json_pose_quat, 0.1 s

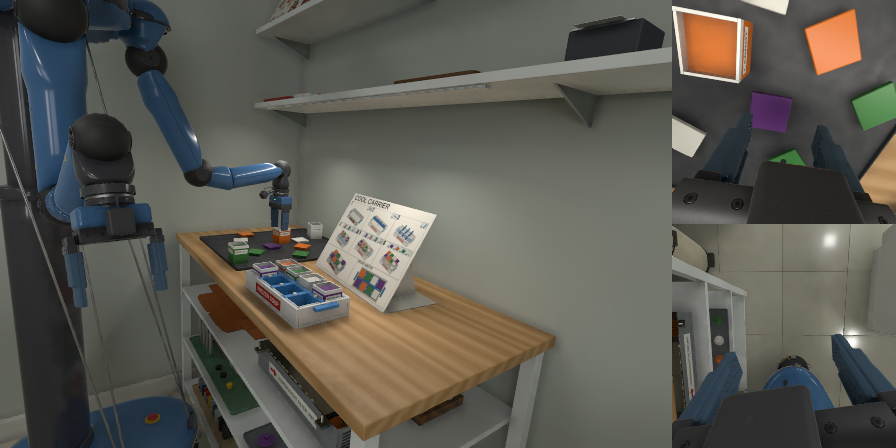R 309 -488 1006, 20 -24 -95, -76 -65 0, 94. L 474 466 900, 0 -1 -100, 58 -81 0, 63. Base. Camera 563 -1026 1232, 9 97 -20, 99 -8 6
{"right": {"position": [0.309, -0.488, 1.006], "rotation": [0.067, 0.896, -0.416, 0.142], "gripper": 0.094}, "left": {"position": [0.474, 0.466, 0.900], "rotation": [0.002, 0.952, 0.307, -0.003], "gripper": 0.063}, "base": [0.000, 0.000, 0.000]}

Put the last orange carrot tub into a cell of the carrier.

{"left": {"position": [0.476, 0.515, 0.899], "rotation": [0.000, 0.951, 0.309, 0.000]}}
